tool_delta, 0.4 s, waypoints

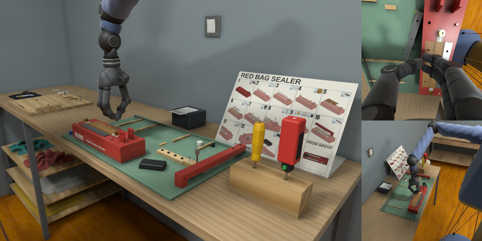R -241 284 968, 1 100 0, -70 1 -72, 0, tips 0 -9 175, 15 9 177, -15 10 177. Camera 406, 0 30 95, 100 0 0

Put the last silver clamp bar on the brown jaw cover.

R489519512499500500500t500500502i500498501m500499502
